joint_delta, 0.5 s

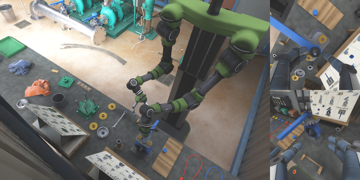R joints 18 -16 112 65 -102 25, 448 -138 1046, 65 50 -57, 60 -80 0, 69, tips 0 -44 145, 12 43 146, -12 43 147. L joints -31 24 84 -36 -88 -123, 591 -1 1065, -1 3 -100, 84 54 1, 43, tips 0 31 145, 12 -29 147, -12 -29 146. Torso joints 805. Base. Camera 1039 209 2207, -51 -35 -79, -61 79 3

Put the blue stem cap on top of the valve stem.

R500499501500500500501t500500500i500501500m500500500 L541436653483405487505t500502500i500497500m500497500
